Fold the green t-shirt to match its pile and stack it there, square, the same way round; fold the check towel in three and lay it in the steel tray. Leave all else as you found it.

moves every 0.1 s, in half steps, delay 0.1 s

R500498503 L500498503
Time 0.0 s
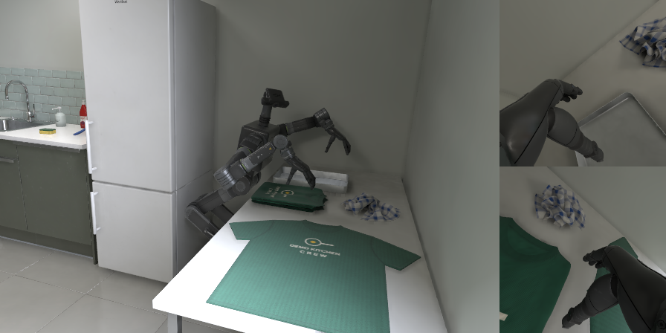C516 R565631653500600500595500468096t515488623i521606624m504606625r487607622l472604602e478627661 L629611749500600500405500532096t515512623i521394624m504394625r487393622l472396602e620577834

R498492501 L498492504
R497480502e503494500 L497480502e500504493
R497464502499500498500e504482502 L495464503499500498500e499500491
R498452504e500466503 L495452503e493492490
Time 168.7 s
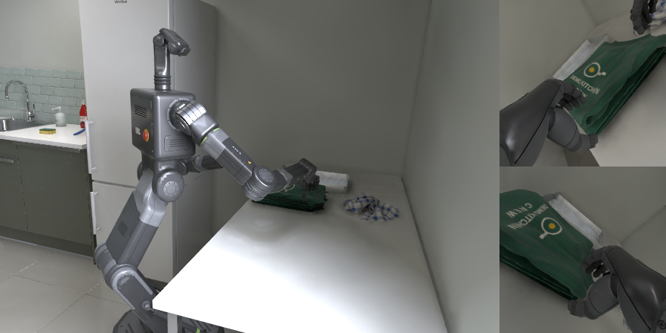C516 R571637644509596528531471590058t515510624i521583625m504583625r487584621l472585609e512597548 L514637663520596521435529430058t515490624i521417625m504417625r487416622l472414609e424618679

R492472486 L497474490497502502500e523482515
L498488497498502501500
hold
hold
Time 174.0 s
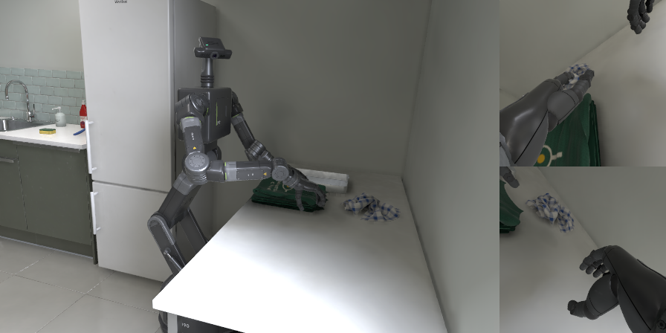C516 R567632591525597507592474529058t515510624i521583625m504583625r487584621l472585609e456595577 L548632647526597497404526512032t565403578i526360600m504352607r483361603l462383592e513615728

Lt494496499r500496496l499498497
Rt505503501i500504500 Lt495498501i500499499r500498498l500498497
Rt531519499i501516499m500512502r500504501l500501500 Li500500499
Rt551543486i503536491m500536499r499518500l498508498 Lt498499500
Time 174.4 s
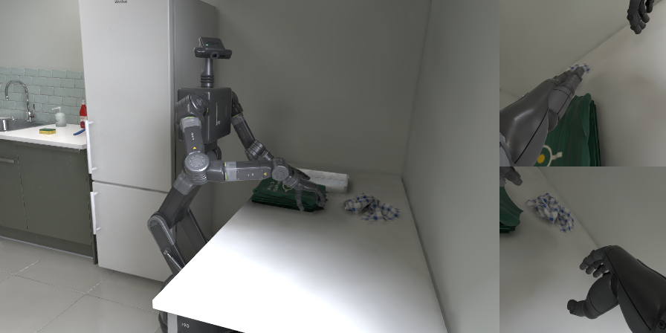C516 R567632591525597507592474529058t518512625i521585625m504584625r487584621l472585609e456595577 L548632647526597497404526512030t557396574i527357597m504347602r482355598l461380589e513615728

Rt549563468i505546481m500557487r497540492l493520492 Lt501500500i500500499
Rt519570455i505541475m500550481r496547484l490528484
Rt490556461i503524481m500529483r497535482l491526482 Li500500501
Rt483532477i501511490m500511491r498517488l495516486 L500498503t499500500
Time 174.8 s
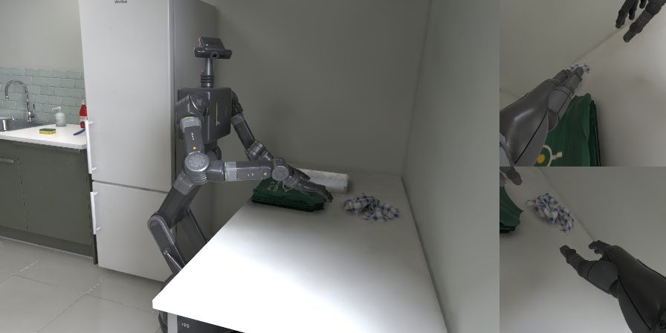C516 R567632591525597507592474529042t573583588i526636604m504643612r484629612l464610598e456595577 L548632647526597497404526512030t557397574i527357596m504347602r482355598l461380589e513615728

Rt488512493i500505495m500508492r499510491l498507493
Rt494503499r499507494l499504495
R497498512t497501501r500505495 L498498511
R493498527500502497500t498501500 L500498524499502498500
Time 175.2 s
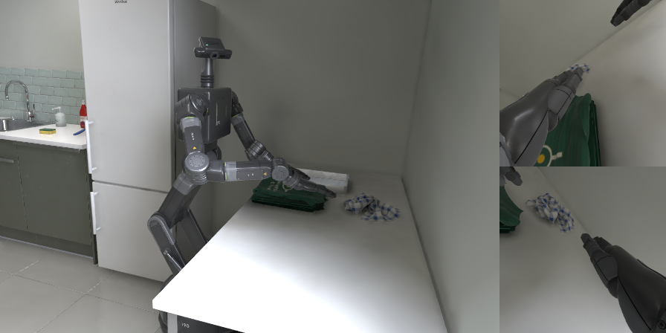C516 R567632591525597507592474528030t556603575i526643597m504653603r482644599l460622586e456595577 L548632647526597497404526512030t556396574i527356597m504347602r482355598l461380589e513615728

R488498545500504497500 L502498540499504496500i500500499
R485496555501504494500 L502498550498506494500
R483498562501504494500 L502500558498508494500i500500499
R480500566501506494500 L501502560498508494500
